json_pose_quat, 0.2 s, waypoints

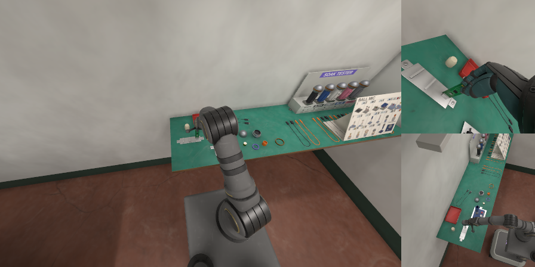R 583 61 885, 4 0 -100, 100 -2 4, 0, tips 13 34 105, 20 45 106, 5 45 106. Base. Camera 15 145 1557, 62 -12 -78, -18 -98 0
{"arm": {"position": [0.583, 0.061, 0.885], "rotation": [0.016, 0.715, 0.698, 0.013], "gripper": 0.000, "thumb": [0.013, 0.034, 0.105], "index": [0.020, 0.045, 0.106], "middle": [0.005, 0.045, 0.106]}, "base": [0.000, 0.000, 0.000]}

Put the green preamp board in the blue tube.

{"arm": {"position": [0.583, 0.062, 0.899], "thumb": [0.013, 0.037, 0.104], "index": [0.020, 0.043, 0.106], "middle": [0.005, 0.043, 0.105]}}
